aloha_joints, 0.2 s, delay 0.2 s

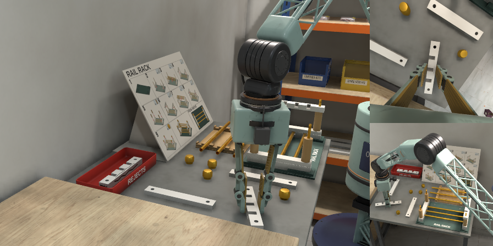R joints 1 50 79 0 51 -44, 948 -24 826, -1 0 -100, -67 74 0, 31. Torso joints 14. Base. Camera 1700 452 1316, -69 -65 -32, -69 72 3
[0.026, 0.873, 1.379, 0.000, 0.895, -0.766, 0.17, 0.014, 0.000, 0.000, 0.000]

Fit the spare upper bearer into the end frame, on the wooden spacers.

[0.026, 0.867, 1.380, 0.000, 0.897, -0.762, 0.09, 0.014, 0.000, 0.000, 0.000]
